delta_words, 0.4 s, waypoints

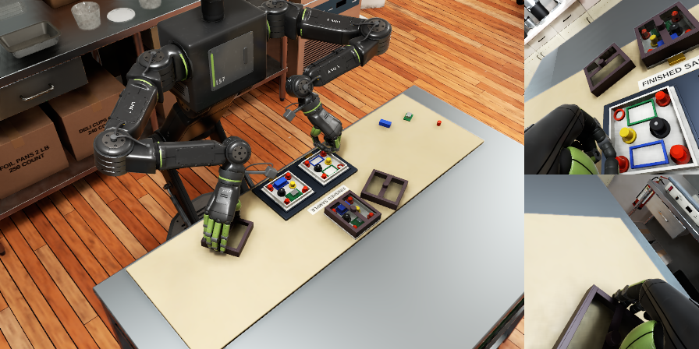R -88 1084 846, 0 100 0, -34 0 -94, 96, tips 15 -13 123, 21 106 124, 4 106 125, -13 105 121, -28 98 106. L 190 1080 1150, 0 100 0, -88 0 48, 0, tips 17 -40 107, 19 -52 108, 6 -44 74, -10 -40 66, -21 -39 60. Base. Camera 1122, 0 72 70, 100 0 0

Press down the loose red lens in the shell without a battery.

R right 0 close 7t500509502i500497502m500498500r500497501l500502499 L down 15 tipaway 0 open 1t504479485i505520485m500500497r500500497l501500497 B500500500
